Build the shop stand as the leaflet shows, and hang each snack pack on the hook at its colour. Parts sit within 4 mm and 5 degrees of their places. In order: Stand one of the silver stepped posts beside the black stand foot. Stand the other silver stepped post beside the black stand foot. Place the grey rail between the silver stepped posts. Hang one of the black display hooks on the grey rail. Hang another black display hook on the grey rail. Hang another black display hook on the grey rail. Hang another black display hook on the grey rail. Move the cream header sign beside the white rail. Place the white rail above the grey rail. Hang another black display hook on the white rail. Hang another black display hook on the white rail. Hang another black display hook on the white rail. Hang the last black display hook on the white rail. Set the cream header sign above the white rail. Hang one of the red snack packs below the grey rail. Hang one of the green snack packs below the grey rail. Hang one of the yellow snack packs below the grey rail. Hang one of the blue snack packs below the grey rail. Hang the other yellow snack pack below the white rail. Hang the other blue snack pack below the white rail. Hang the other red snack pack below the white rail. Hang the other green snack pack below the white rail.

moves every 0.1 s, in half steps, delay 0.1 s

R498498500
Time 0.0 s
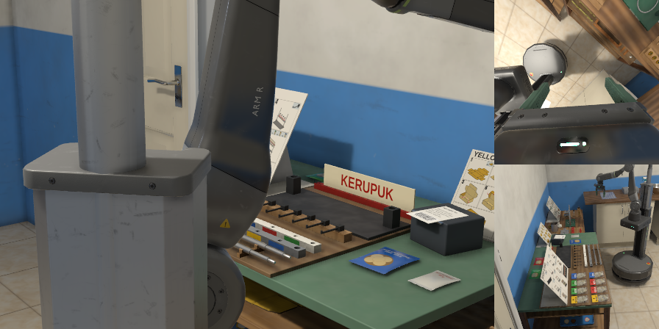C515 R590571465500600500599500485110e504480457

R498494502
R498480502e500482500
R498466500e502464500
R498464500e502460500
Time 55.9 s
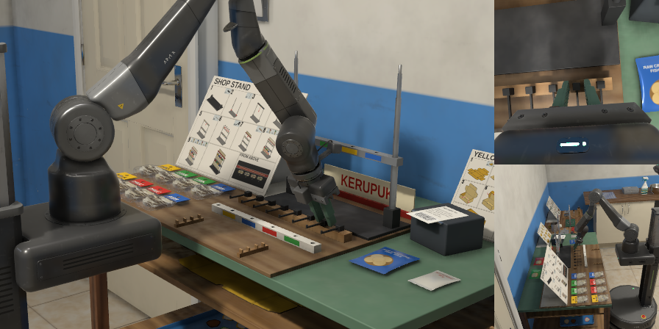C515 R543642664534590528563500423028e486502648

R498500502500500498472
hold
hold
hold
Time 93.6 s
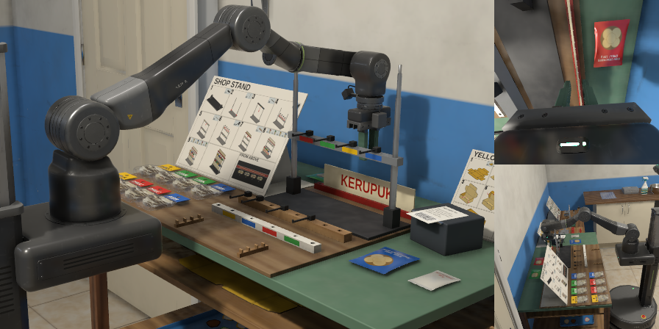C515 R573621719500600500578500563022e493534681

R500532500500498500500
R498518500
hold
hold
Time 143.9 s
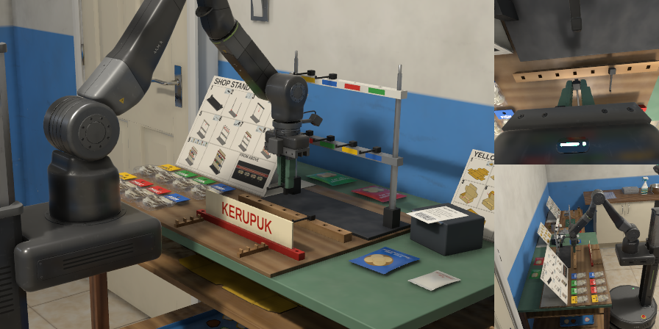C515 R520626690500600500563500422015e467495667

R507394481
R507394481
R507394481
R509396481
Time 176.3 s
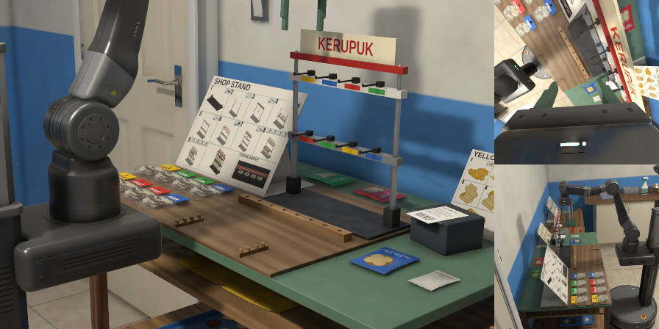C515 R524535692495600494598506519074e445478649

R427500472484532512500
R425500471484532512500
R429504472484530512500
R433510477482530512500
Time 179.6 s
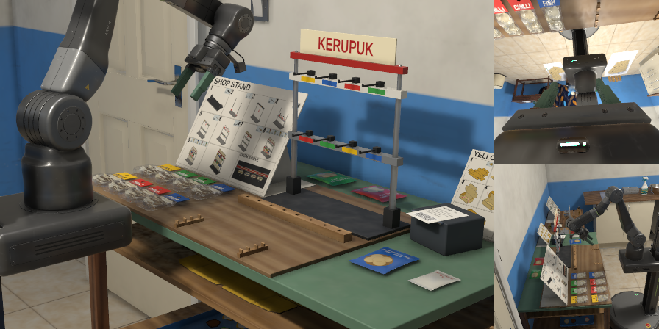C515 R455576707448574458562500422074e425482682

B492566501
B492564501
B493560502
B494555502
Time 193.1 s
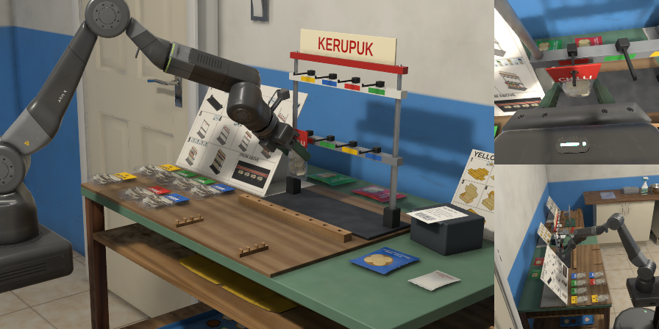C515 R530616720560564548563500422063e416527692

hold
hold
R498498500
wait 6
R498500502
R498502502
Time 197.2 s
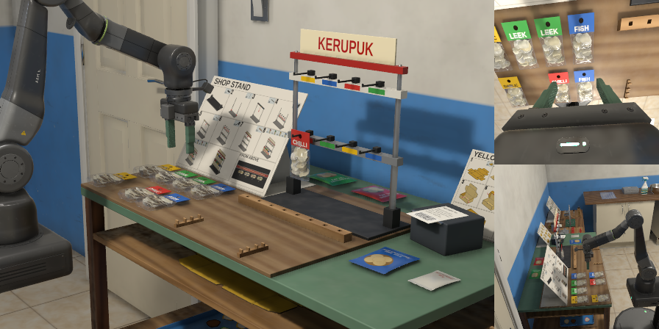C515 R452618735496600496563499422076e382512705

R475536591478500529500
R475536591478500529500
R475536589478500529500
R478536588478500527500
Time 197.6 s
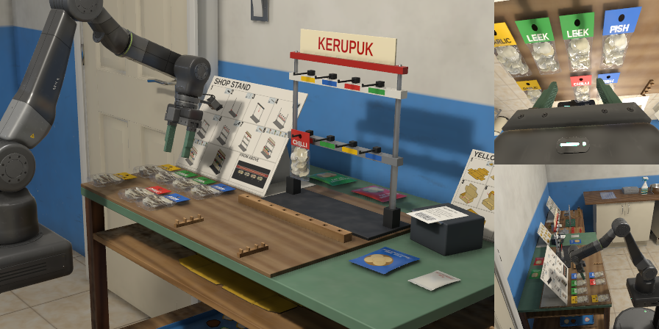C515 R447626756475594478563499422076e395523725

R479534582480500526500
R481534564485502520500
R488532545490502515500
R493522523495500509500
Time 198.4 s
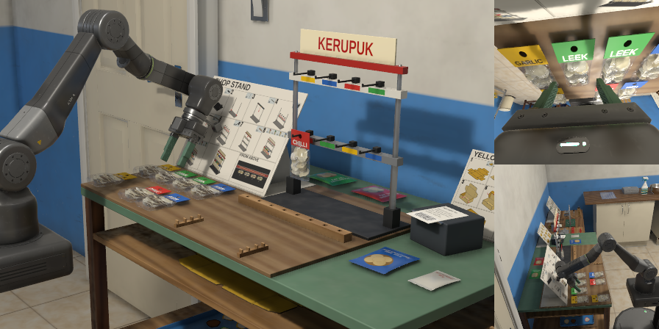C515 R443636772459585466563499422076e403539742

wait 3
R502498498
R503500496
hold
hold
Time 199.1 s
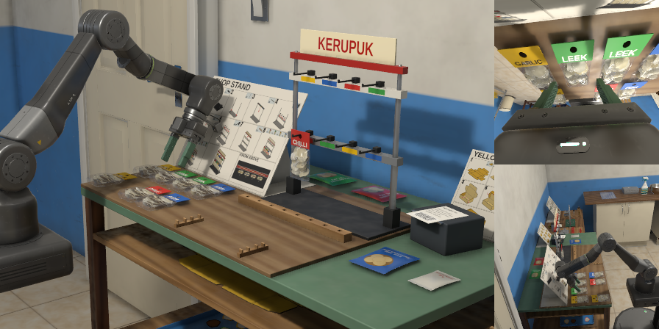C515 R443636771459585466563499422076e404539742

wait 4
R500502498
R500510498
R498522498
R498530498
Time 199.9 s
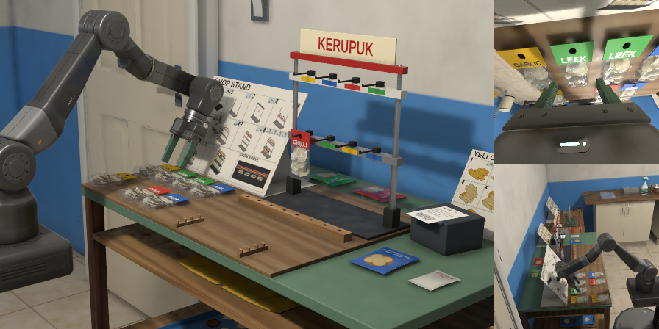C515 R443638771459585466563499422076e404540743

R500534500
R500532500
R498520498
R498510498
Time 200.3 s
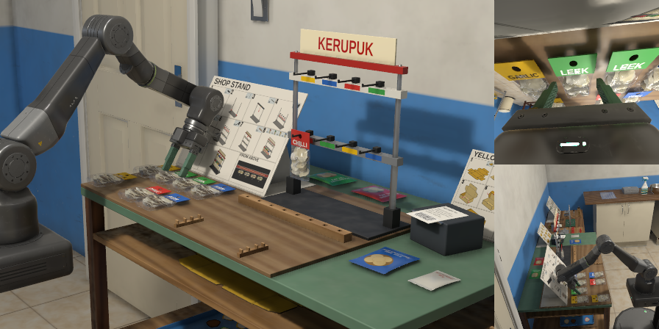C515 R443645771459585466563499422076e406543745

hold
hold
R498500498500500500484
hold
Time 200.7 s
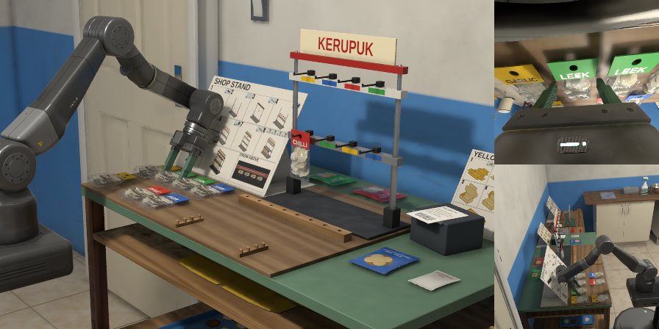C515 R443646771459585466563499422076e406544745

hold
hold
hold
hold
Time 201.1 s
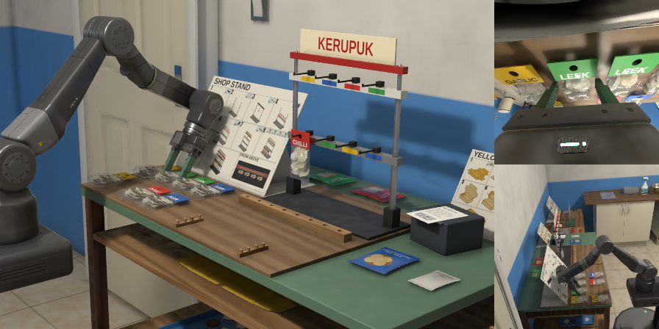C515 R443646771459585466563499422063e406544745

R500498498500500500495
hold
hold
R498498500
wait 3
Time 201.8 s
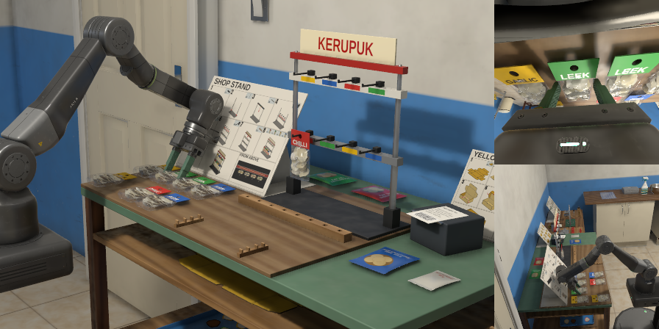C515 R443646771459585466563499422063e406544745

R500490498
R500480498
R503466494503500496500
R510452489505500493500
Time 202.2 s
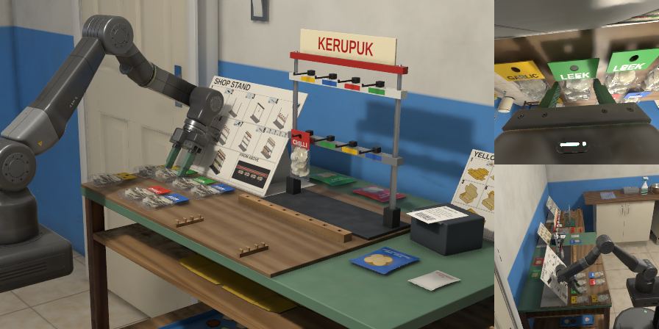C515 R443643771459585466563499422063e406543744

R519438478512500488500
R531432468517500482500
R538430461519500476500
R544434458520500472500
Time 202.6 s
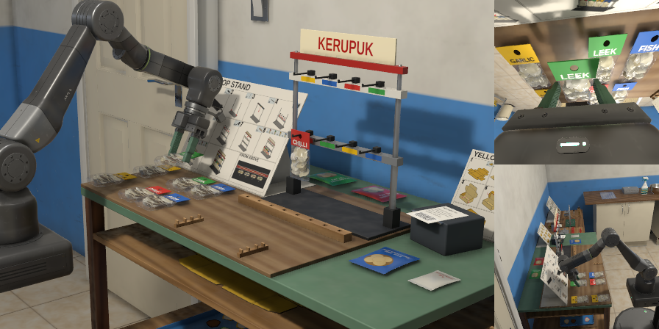C515 R449630766469592475563500422063e401533735

R549444452522498471500
R556458447522498471500
R563474442522500473500
R569490439522500473500
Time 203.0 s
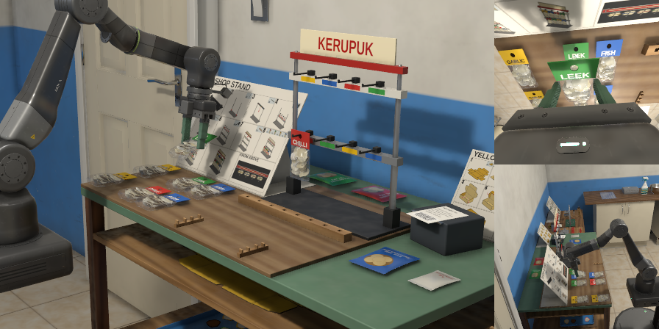C515 R460619755490599491563500423063e395521721

R571496437522500471500
R569498437522500471500
R569498437522500471500
R572496435522500471500
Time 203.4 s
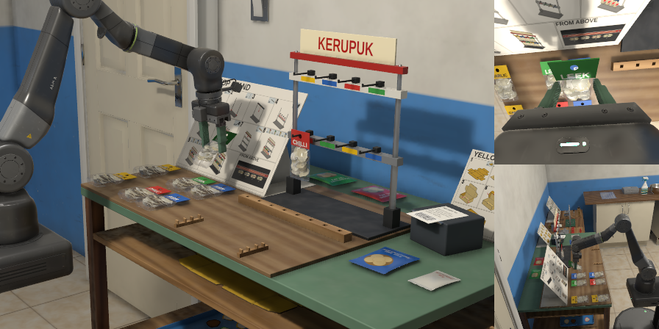C515 R476619742510599509563500423063e394517709

R572496435522500471500
R572496435522502473500
R570494435522502473500
R570494435522500471500
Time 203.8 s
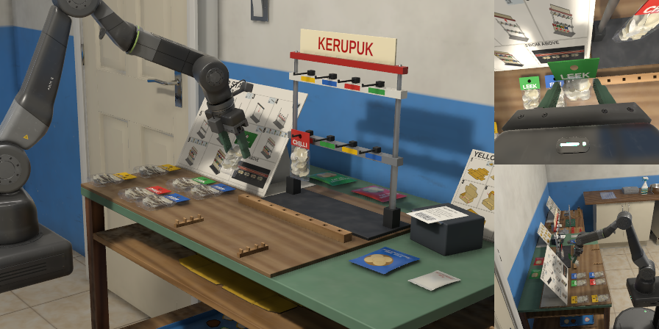C515 R495618726533590527563500422063e397516698

R570494435522500471500
R570494435522500473500
R569492437522500473500
R567490437522500471500
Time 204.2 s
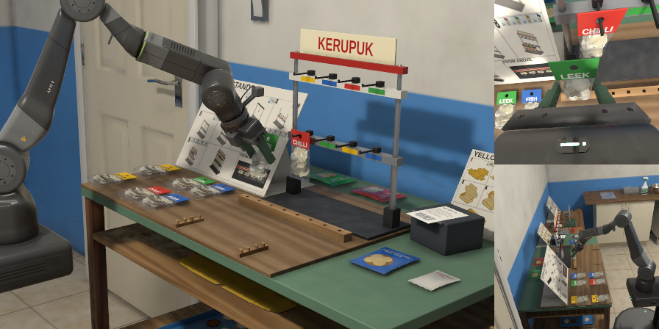C515 R510617712551576541563500422063e404518690

R568490435522500471500
R565490436522500473500
R561492450519498476500
R555492465517498480500
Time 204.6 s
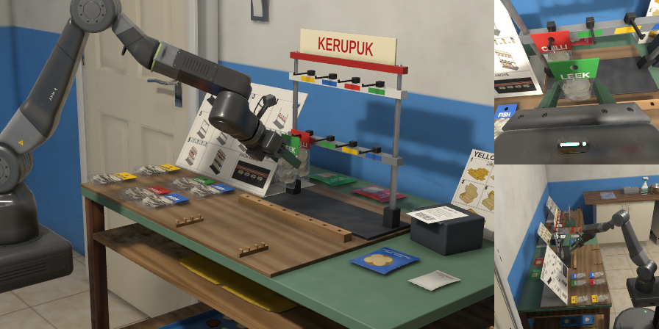C515 R524616699563559551563500422063e411523682

R546494488510500487500
R535496507505500493500
R522498515
R512498512
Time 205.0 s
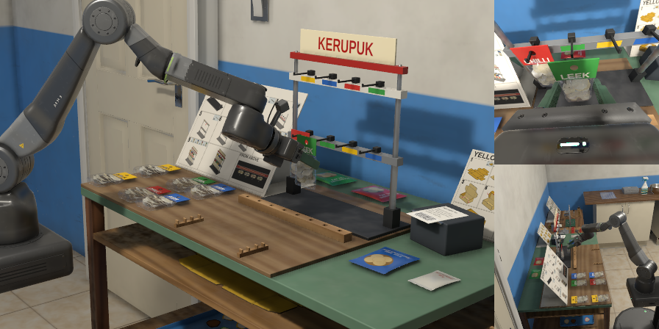C515 R534615698567550555563500423063e419528677

hold
hold
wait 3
R496496501
hold
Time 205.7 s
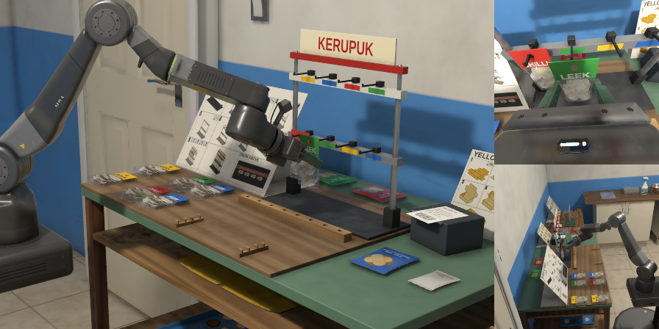C515 R535615699567550555563500423063e420529678

hold
R498498502
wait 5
R498498502
R501498504498500502500
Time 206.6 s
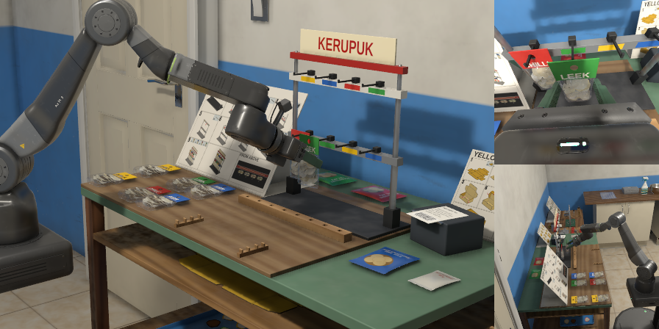C515 R535615699567550555563500423063e420529678

R509498509
R512500514
R516500516
R520498519
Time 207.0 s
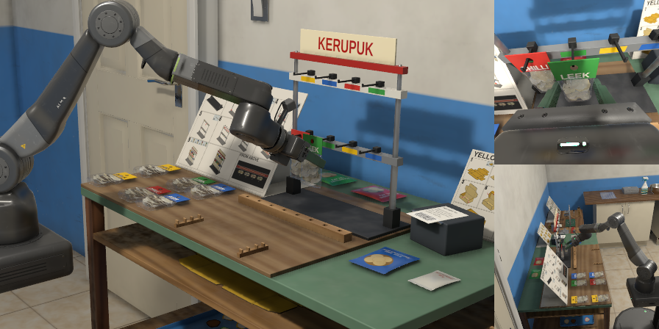C515 R538615702567551554563500423063e422531680

R520498519
R518500517500502498500
R512500512503502496500
R509498509
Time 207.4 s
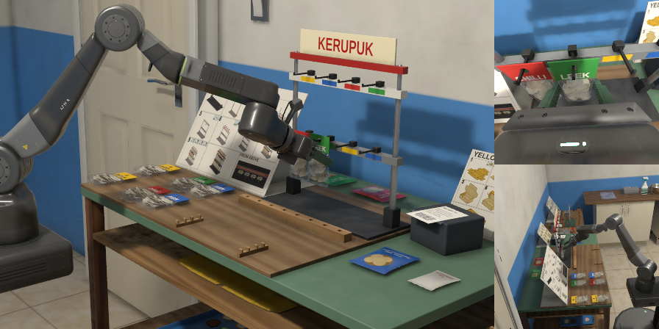C515 R542616705568550554563500422063e425533681

hold
hold
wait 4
R498500500
R498502500
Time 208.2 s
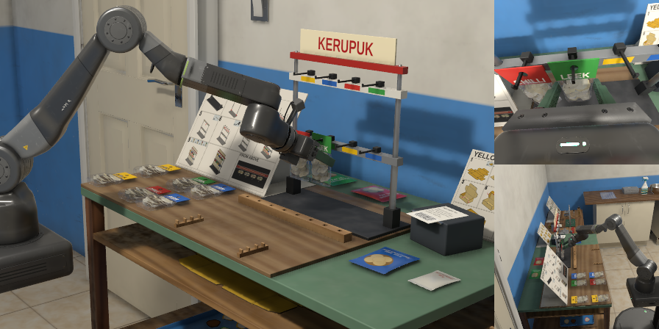C515 R543616706568550554563500422063e425534682

R498502500
R496502499500500500510
R496500501500500500504
hold
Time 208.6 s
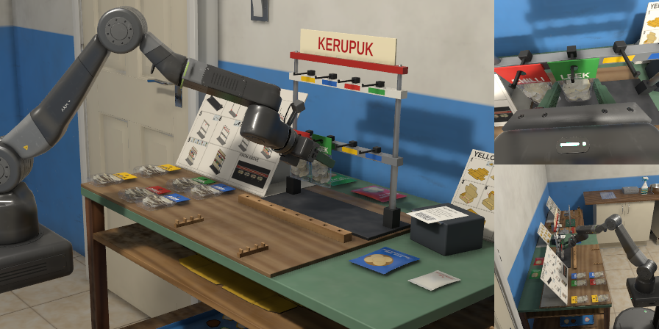C515 R543617706568550554563500422063e426534681

hold
hold
R498498500
hold
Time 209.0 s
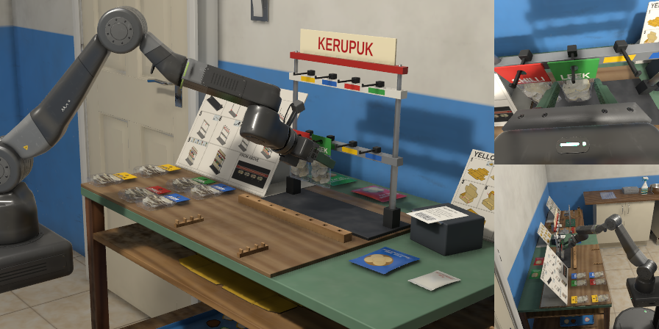C515 R543617706568550554563500422067e426534682

hold
hold
R489498494
R480498487
R467496475
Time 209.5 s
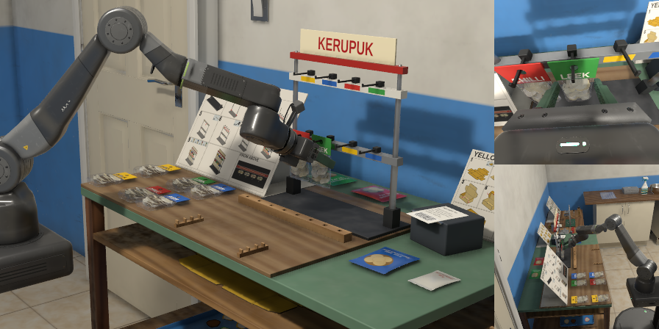C515 R542617705568550554563500422067e425533681

R456496468500500500509
R447498473498500502500
R439502488493500507500
R431508515488500514500
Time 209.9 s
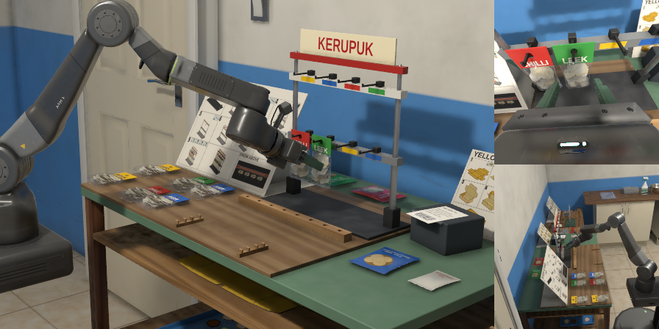C515 R534617700567550554563500422067e420529678

R427510542483500520500
R422514564480500526500
R421514574478500529500
R421514576476500529500
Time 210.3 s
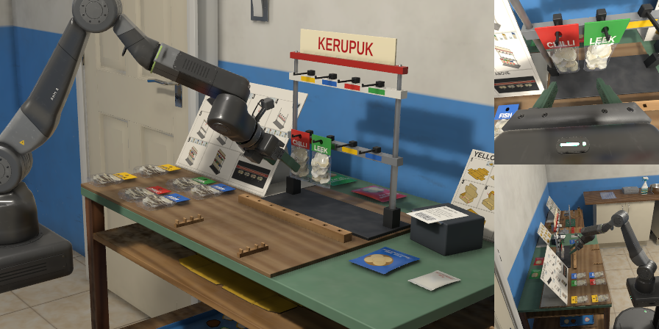C515 R518619707559565548563500422076e410522685

R419514576476500529500
R419514574476500529500
R419514574476500529500
R417514573478500529500
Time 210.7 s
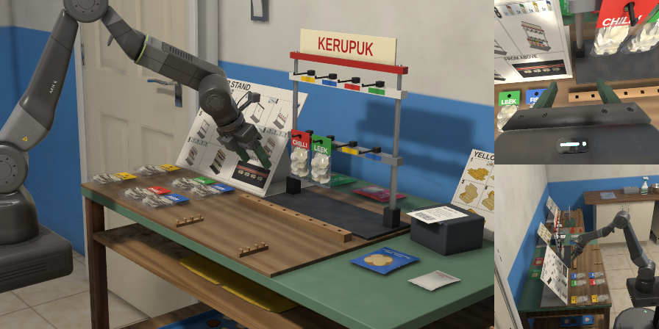C515 R499623725540586532563499422076e400518699

R417514573478500527500
R417512573478500527500
R417510573478502529500
R419510572478502529500
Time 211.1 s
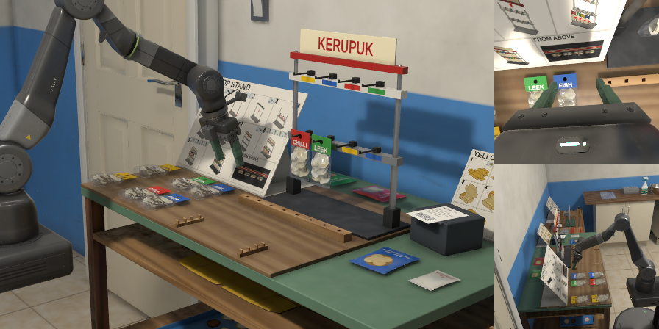C515 R483626740523595518563499422076e396518707

R417512571478500529500
R417510573478500529500
R417508573478500529500
R417508571478500529500
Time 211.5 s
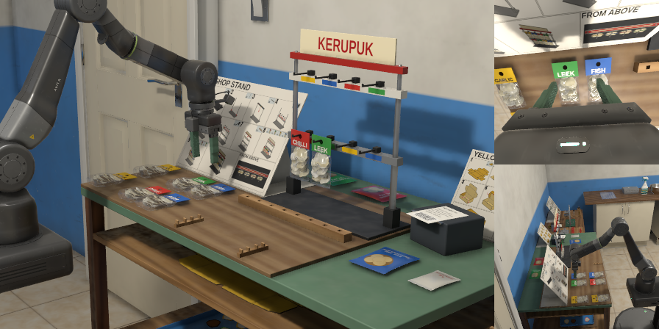C515 R463629758500600498562499422076e395522722

R417510571478500531500
R417508573478500531500
R419508574478500529500
R419508572480500530500
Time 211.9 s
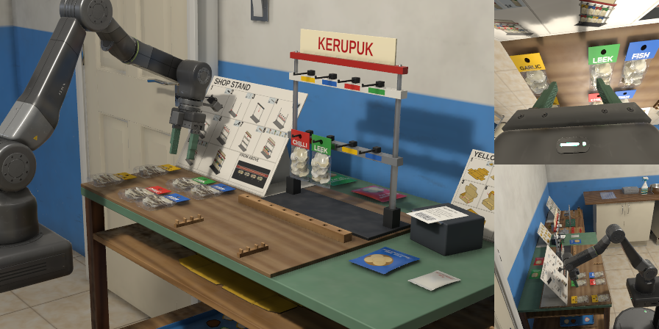C515 R448630772481597482562498422076e395528733

R424508566480500528500
R440512552485500522500
R459518537490500517500
R477518519494502511500
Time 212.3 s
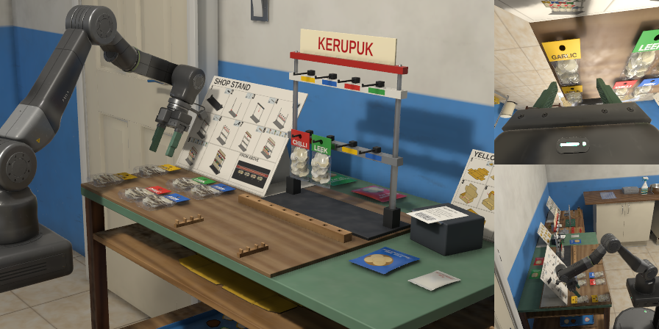C515 R432633786464587468563498422076e395538747

R491514505
hold
hold
hold
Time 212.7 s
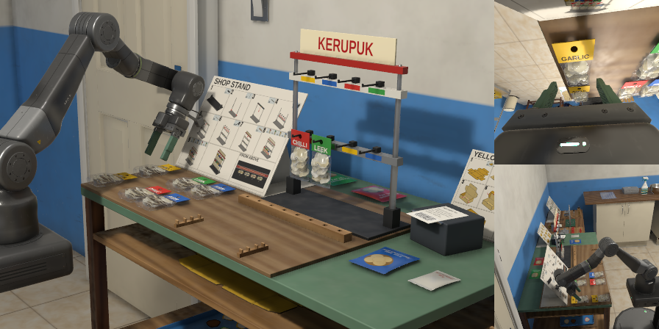C515 R429636789459585466562499422076e396541750

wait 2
R502500498
R503500496
hold
R498498498
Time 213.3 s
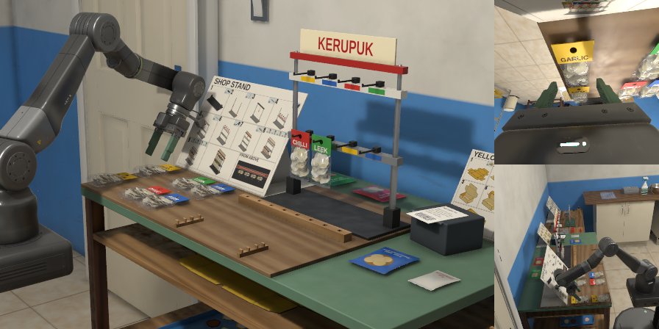C515 R429636789459585466562499422076e396542750

hold
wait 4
R500502498
R501510496500498500500
R499522496
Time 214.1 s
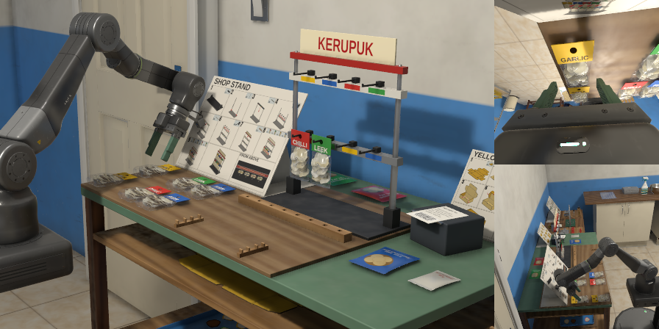C515 R429637789459585466562499422076e396542750

R498530498
R500532498
R500532498
R498522498
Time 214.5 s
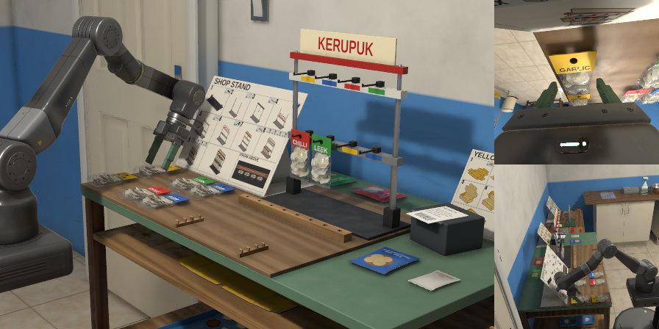C515 R429644788459585466563499422076e398545753

R498512498
hold
hold
R500498498500500500484
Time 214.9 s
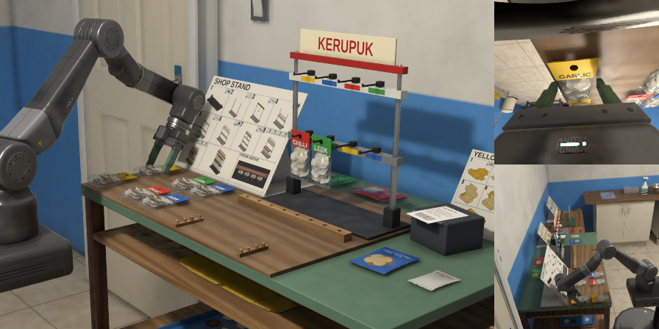C515 R429646788459585466563499422076e398546753

hold
hold
hold
R498498498500500500495
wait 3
R500492498
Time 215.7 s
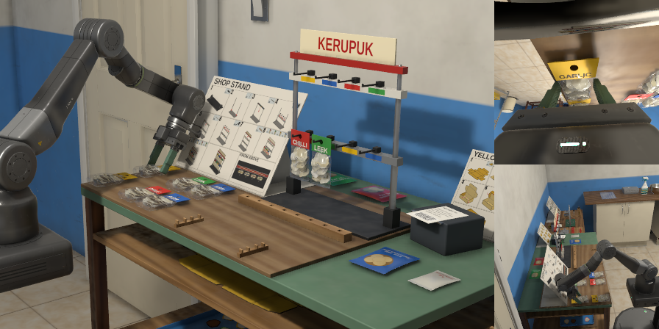C515 R429646788459585466563499422063e398546753

R500482498
R507470491503500496500
R517462482505500495500
R531462466510500489500
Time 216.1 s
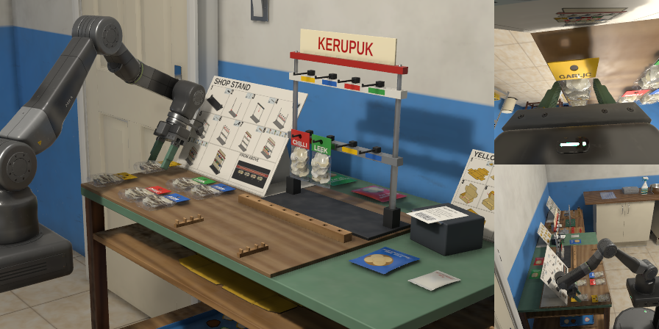C515 R430641787461586467563499422063e397544751

R549468450512500484500
R563474436517500480500
R570478429519500476500
R570476429520500474500
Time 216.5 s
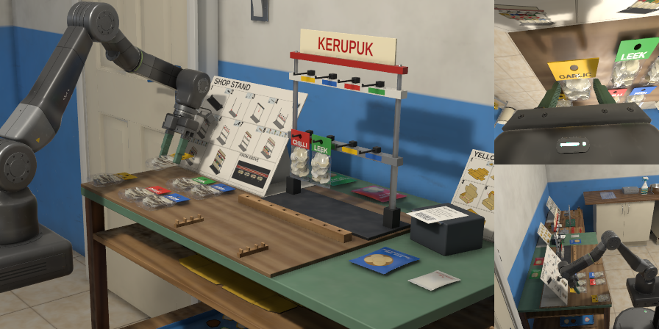C515 R444635774474594478563500422063e397532737

R572476429518500474500
R572478429517498476500
R572476429519498476500
R573474427519500476500
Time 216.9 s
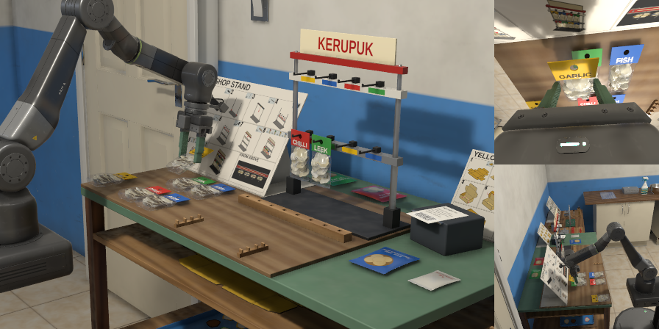C515 R458631761489599491563500422063e397525726

R571476427517500476500
R570476429518500474500
R572474431520500474500
R572476429519500476500
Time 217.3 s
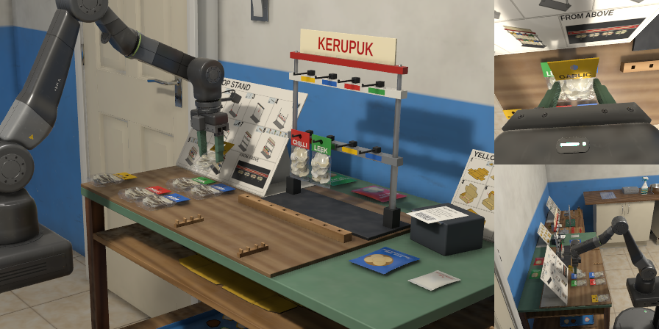C515 R476625743509599507563500422063e396519711

R572478429519500476500
R570482429520500474500
R571486427518502474500
R573488427517502476500
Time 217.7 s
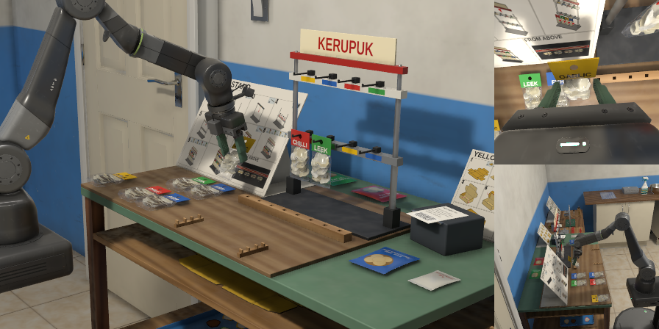C515 R493621727527594521563500422063e399517701

R575490428519500476500
R573492425520500474500
R573490425520500474500
R571488427519500476500
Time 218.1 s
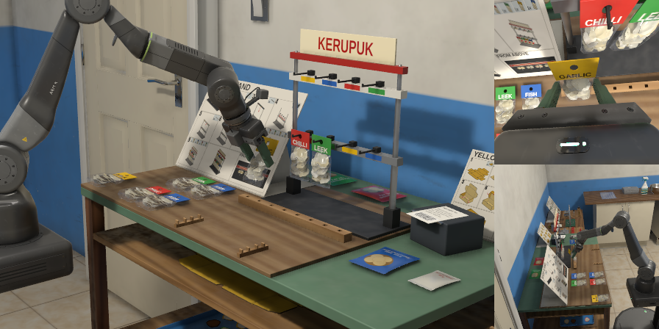C515 R509619711543583535563500422063e405520692

R571488427519500476500
R571488425520500474500
R571488425520500474500
R571488427519500476500
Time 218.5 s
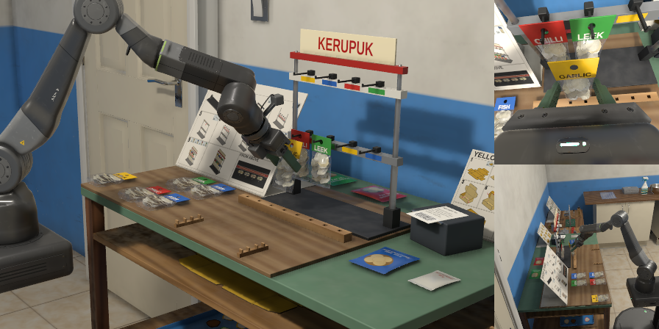C515 R524618697555570545563500422063e412523684

R568488431519500476500
R565488442517500478500
R558490460512500484500
R546492486508500489500
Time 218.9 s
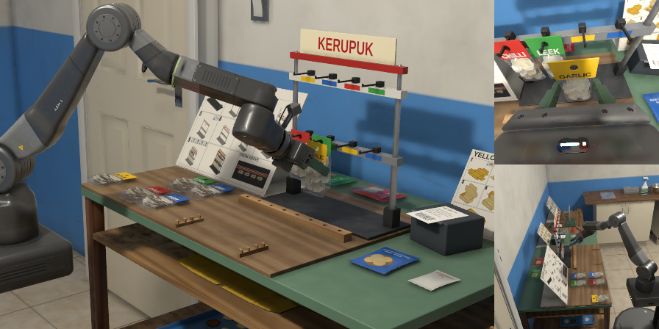C515 R539616683565554553563500422063e422532672

R533494507
R520496513
R513498510
R505498505500500498500
